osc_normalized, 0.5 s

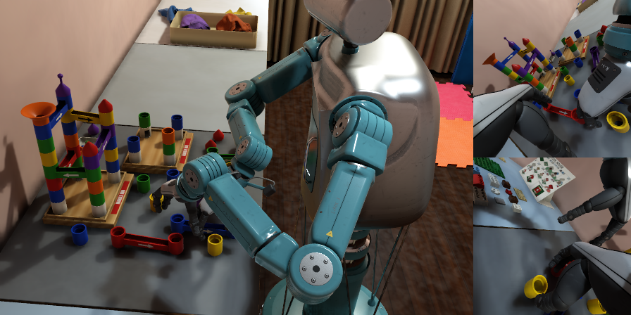R 379 195 820, 0 0 -100, 87 50 0, 57, tips 15 10 124, 21 83 125, 4 83 125. L 458 249 899, 0 0 -100, -77 64 0, 96, tips 15 12 123, 21 -106 124, 4 -106 125. Base. Camera 302 1092 1663, 3 -82 -57, -100 -6 4

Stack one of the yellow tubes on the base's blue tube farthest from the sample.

[-0.005, 0.000, -0.080, 0.000, 0.000, 0.000, 0.00, -0.002, 0.039, -0.002, 0.000, -0.032, 0.000, 0.000, -0.030, 0.000, 0.000, 0.000, 0.000, 0.000, 0.000, 0.000, -1.00, 0.000, 0.000, 0.000, 0.000, 0.000, 0.000, 0.000, 0.000, 0.000, 0.000, 0.000, 0.000]
